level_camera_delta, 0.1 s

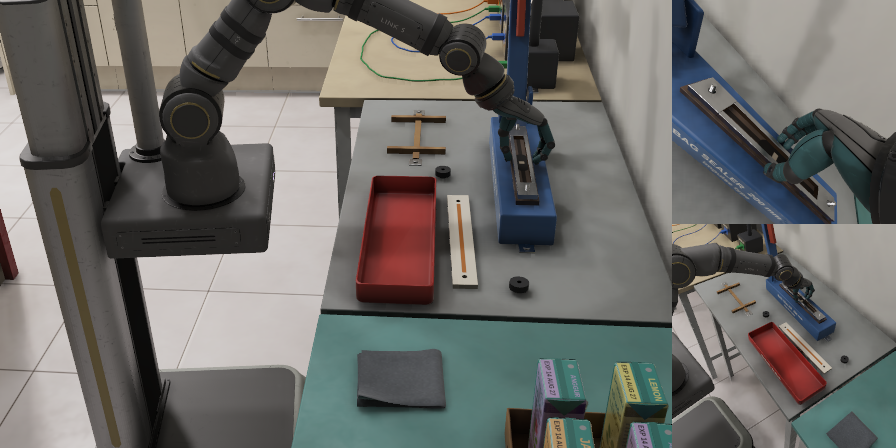R 286 653 1261, 0 100 0, 99 0 -11, 33, tips 12 17 105, 17 63 105, 4 62 105. Base. Camera 729, -2 52 85, 100 4 0

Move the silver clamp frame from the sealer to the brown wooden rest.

R500502500500500500493t500504500i500496500m500496500 B500500500
